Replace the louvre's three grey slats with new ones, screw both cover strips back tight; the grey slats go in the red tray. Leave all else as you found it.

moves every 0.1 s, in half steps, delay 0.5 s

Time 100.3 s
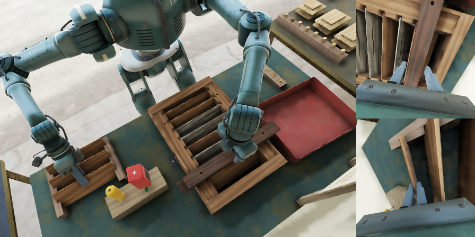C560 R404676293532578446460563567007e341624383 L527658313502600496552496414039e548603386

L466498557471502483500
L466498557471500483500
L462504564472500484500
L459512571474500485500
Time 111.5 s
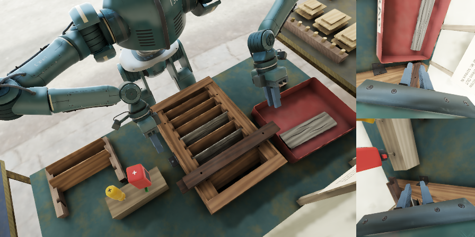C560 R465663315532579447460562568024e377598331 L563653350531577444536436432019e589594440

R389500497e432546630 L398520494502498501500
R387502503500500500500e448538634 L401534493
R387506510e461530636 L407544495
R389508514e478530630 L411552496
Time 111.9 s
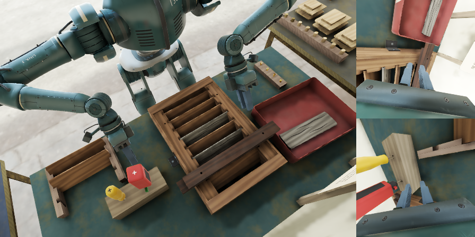C560 R446663307532578447460562567024e357606346 L543654348532578446539437433019e584593426

R391510518 L433544496
R396510519 L452532496
R414508517 L476516500
R439506512 L493506500
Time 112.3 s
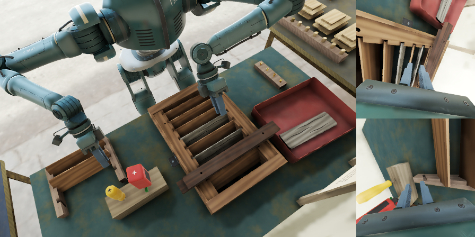C560 R418664307532578447460562567024e340618381 L519660347532578447540438433019e568596402

R469504506e503508528
Re502508508
hold
hold
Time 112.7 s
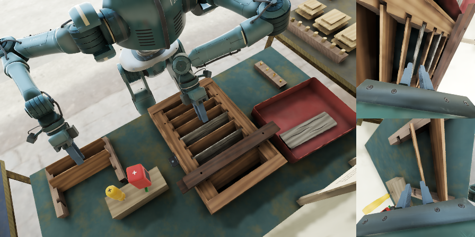C560 R397666311532578447460562567024e339619404 L508668346532578447540438433019e559601393

L500500500
hold
hold
R504514493 L503512492499498502500
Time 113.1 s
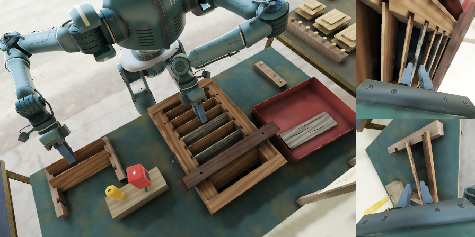C560 R393666312532579447460562567024e339620407 L508668346532578447540438433019e559601394

R509528487498502499500 L508522484
R512536482 L511530481
R513534480 L512528482
R512530479 L510528482
R511526481 L511524483
R505516489 L505514489
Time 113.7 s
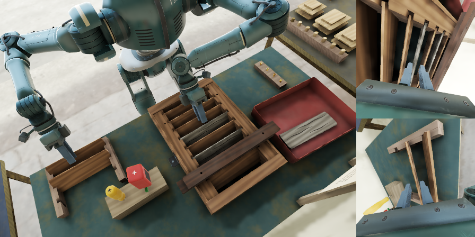C560 R393668311531579447460562567024e339620405 L509669345532578447541438433019e560603394

R502506497 L502504497
hold
R500500500500500500476 L499500502500500500481
L500500500
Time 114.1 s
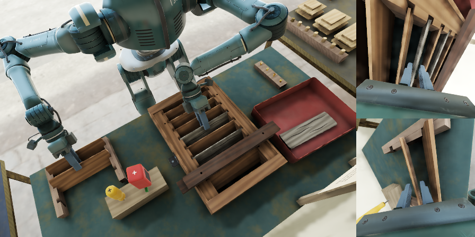C560 R396675306531578446460562567024e339620398 L511675341532578447541438433019e560606393

hold
hold
hold
hold
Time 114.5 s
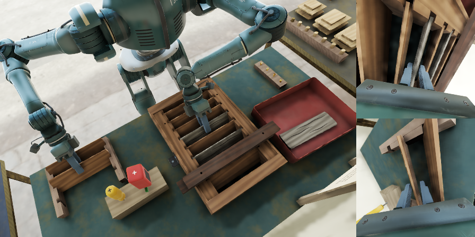C560 R397676305532578446460563567023e339621397 L512676340532578447541438433018e560606393

hold
hold
R496492507e502504508 L496492507
R493480514e502504523 L491482513e497482501
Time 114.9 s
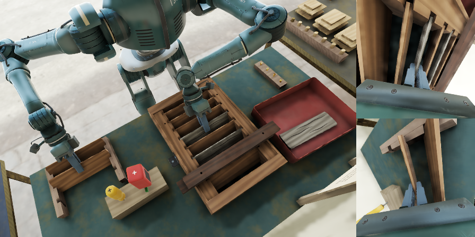C560 R397676305532578446460563567007e339621397 L512676340532578447541438433007e560606393

R486466524e501500537 L487468523
R482456531e503496546 L483458529
R479448534e505494549 L479448534
R482442534e506496548 L477444538
R506440516 L478442540
R537444496 L480440540
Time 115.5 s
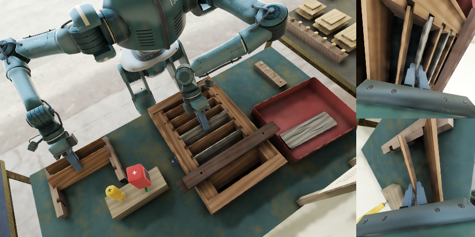C560 R395672308532578446460563567007e339621402 L510673343532578447541438433007e559603393

R571468478 L500440536
R594490467 L525444531
R607500466e502488376 L562464513500502500500
R609500470e512484371 L590484496498502499500
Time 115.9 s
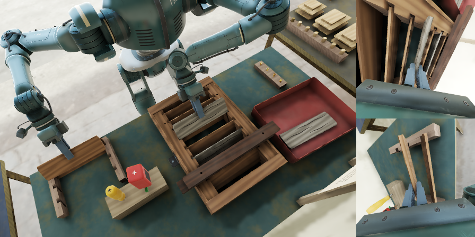C560 R393660314531578446460562567007e340620410 L505661351532578447541438433007e559597394

R609498477500500500500e526476368 L605498487498502499500
R611500486e538472369 L608502486498502499500
R610498495 L608504483498502499500
R610498505 L606502482497502498500
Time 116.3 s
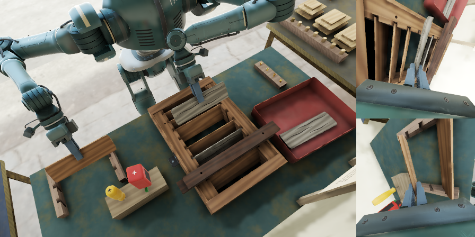C560 R411656309531578446460562567007e339617389 L510650357531578446541438433007e565591400

R611500517 L608502483498504496500
R607498527 L607502485
R605498537 L607502485498502499500e525510574
R601500547e610472412 L605502484498502499500e519508568
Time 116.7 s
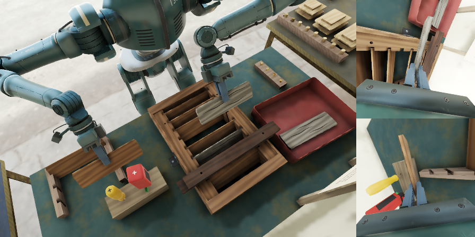C560 R435656305531578446460562567007e347611361 L533650354531578445539437433007e580592419

R597502556e617474422 L605502484498502499500e515510561
R594500561500498500500e626480435 L607502485498502499500e510512550
R589502568e630486447 L608502483498502499500
R585502574e639490461 L608504483498504499500
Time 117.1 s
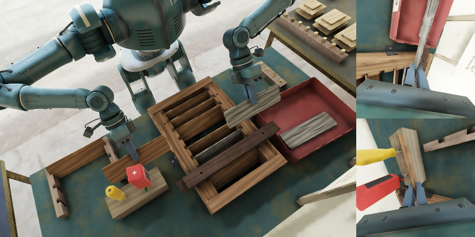C560 R458656311531578446460562567007e366605338 L556650351531577443537436433007e588595437

R577502579500500500500 L605502484
R576504585 L604506486498502499500
R574508584 L591524487497502498500
R572508580 L576544488
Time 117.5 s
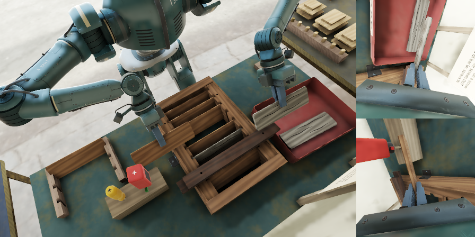C560 R478656324532578446460562567007e393600324 L579651347530576442535435433007e590598448

R556506564 L543564493498502499500
R541504547e574500519 L516576498
R520504523 L500572500
R506502509 L498558499
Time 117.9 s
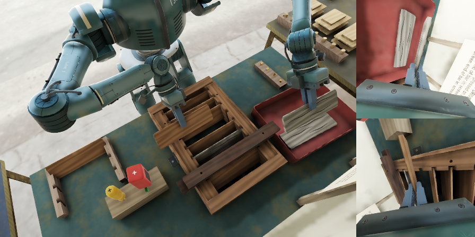C560 R494657342532578446460562567007e422601321 L601653344529575440534434433007e591600451

R500500500 L498542499e499512487
L499528502e498502492
L499514502e501502496
hold
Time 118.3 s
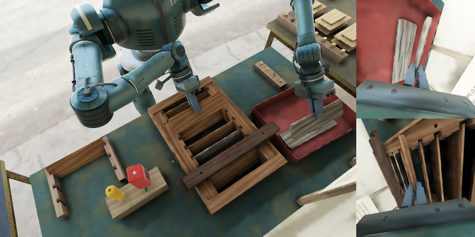C560 R503659352532578447460562567007e439601324 L607668344529574440533433433007e591606449

hold
L500502500
hold
hold
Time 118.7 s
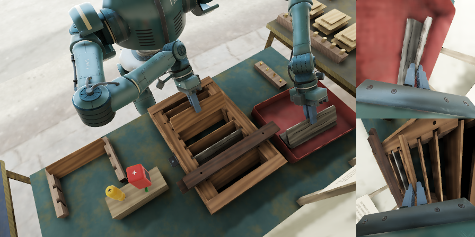C560 R503659352532578447460562567007e439601324 L607675344529574439533433434007e591608447

R503510492 L501504503502500501540
R505518486499500502500 L498506506502500501540
R507522483 L499508504502500501540
R507522486 L500504500500500500534
R508524484 L500502500
R511528481
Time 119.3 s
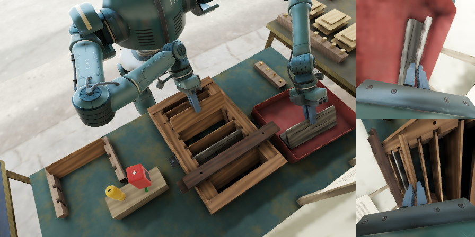C560 R503659352532578447460562567007e439602324 L607675344529574439533433434007e591608447

R512536475
R513542470
R512538472
R510534475
